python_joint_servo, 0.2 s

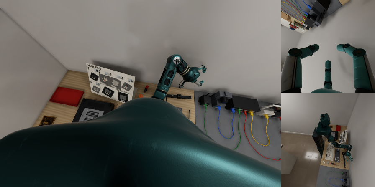R joints 15 28 98 -71 -110 -46, 506 -317 1170, 36 -79 -50, 93 35 11, 58, tips 0 -38 153, 32 18 153, -32 19 153. Torso joints 819. Base. Camera 89 10 1691, 40 7 -91, 17 -99 0
arm.servo_j([0.263, 0.487, 1.708, -1.232, -1.921, -0.808])
arm.gripper.move(0.058)
arm.move_thumb(0.000, -0.038, 0.153)
arm.move_index(0.032, 0.018, 0.153)
arm.move_middle(-0.032, 0.019, 0.153)
torso.move(0.819)
base.move(0.000, 0.000, 0.000)

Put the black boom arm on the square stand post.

arm.servo_j([0.276, 0.477, 1.618, -1.152, -1.915, -1.027])
arm.move_index(0.031, 0.018, 0.153)
